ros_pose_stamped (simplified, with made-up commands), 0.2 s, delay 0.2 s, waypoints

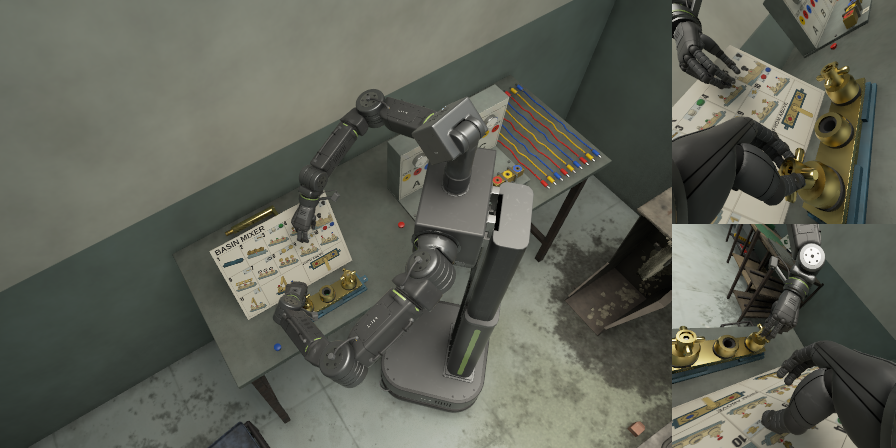R 480 4 219, -1 -1 -100, 22 98 -1, 39, tips 13 13 105, 20 65 105, 5 65 105, -8 34 55, -18 33 50. L 460 191 122, 7 -9 -99, -13 99 -10, 17, tips 18 -24 104, 19 -54 106, 5 -53 105, -8 -36 47, -19 -35 42. Base. Camera 57 791 1692, 20 -49 -85, -96 -26 -8
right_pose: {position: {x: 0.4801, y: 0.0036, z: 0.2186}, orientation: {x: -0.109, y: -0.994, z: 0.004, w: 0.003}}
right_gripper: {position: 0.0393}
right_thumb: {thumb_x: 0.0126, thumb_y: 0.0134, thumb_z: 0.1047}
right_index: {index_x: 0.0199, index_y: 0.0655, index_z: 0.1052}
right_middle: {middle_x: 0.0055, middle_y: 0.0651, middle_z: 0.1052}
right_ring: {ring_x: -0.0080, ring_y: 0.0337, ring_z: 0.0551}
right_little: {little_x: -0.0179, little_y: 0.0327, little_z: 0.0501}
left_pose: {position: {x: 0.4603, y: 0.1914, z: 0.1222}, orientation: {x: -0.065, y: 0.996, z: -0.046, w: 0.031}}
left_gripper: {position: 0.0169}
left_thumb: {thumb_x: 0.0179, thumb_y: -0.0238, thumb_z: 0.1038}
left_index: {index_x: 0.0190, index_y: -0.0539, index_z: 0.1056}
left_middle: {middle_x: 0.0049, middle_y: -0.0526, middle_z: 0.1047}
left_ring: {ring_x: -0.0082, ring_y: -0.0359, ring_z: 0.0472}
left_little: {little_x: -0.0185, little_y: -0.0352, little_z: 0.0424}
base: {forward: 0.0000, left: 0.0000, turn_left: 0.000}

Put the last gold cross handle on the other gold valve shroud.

right_pose: {position: {x: 0.4812, y: 0.0047, z: 0.2181}, orientation: {x: -0.109, y: -0.994, z: 0.005, w: 0.003}}
right_gripper: {position: 0.0402}
right_thumb: {thumb_x: 0.0132, thumb_y: 0.0131, thumb_z: 0.1049}
right_index: {index_x: 0.0192, index_y: 0.0656, index_z: 0.1049}
right_middle: {middle_x: 0.0054, middle_y: 0.0667, middle_z: 0.1046}
right_ring: {ring_x: -0.0081, ring_y: 0.0336, ring_z: 0.0550}
right_little: {little_x: -0.0180, little_y: 0.0328, little_z: 0.0496}
left_pose: {position: {x: 0.4586, y: 0.1932, z: 0.1077}, orientation: {x: -0.059, y: 0.997, z: -0.042, w: 0.026}}
left_gripper: {position: 0.0025}
left_thumb: {thumb_x: 0.0189, thumb_y: -0.0630, thumb_z: 0.0818}
left_index: {index_x: 0.0165, index_y: -0.0291, index_z: 0.0940}
left_middle: {middle_x: 0.0038, middle_y: -0.0332, middle_z: 0.0950}
left_ring: {ring_x: -0.0082, ring_y: -0.0360, ring_z: 0.0472}
left_little: {little_x: -0.0183, little_y: -0.0353, little_z: 0.0423}
base: {forward: 0.0002, left: -0.0003, turn_left: 0.000}
